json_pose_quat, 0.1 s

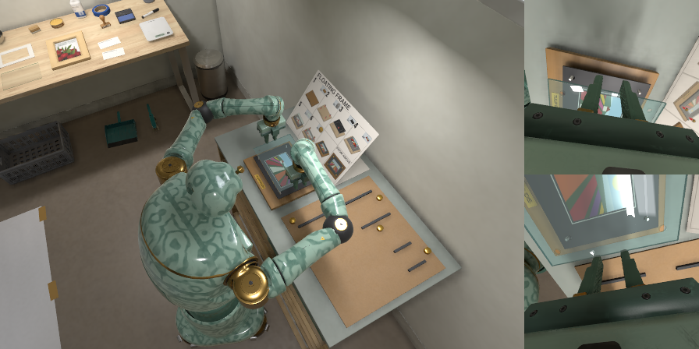R 496 5 104, 0 -4 -100, 98 -18 1, 29. L 542 260 104, 0 5 -100, 98 -18 -1, 28. Base. Camera 0 -456 1201, 31 45 -84, 81 -59 -2
{"right": {"position": [0.496, 0.005, 0.104], "rotation": [0.016, 0.768, 0.640, -0.014], "gripper": 0.029}, "left": {"position": [0.542, 0.260, 0.104], "rotation": [0.018, -0.767, -0.642, -0.015], "gripper": 0.028}, "base": [0.000, 0.000, 0.000]}

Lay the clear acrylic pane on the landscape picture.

{"right": {"position": [0.493, 0.014, 0.091], "rotation": [0.006, 0.764, 0.645, -0.004], "gripper": 0.028}, "left": {"position": [0.537, 0.253, 0.088], "rotation": [0.009, -0.764, -0.645, -0.001]}}
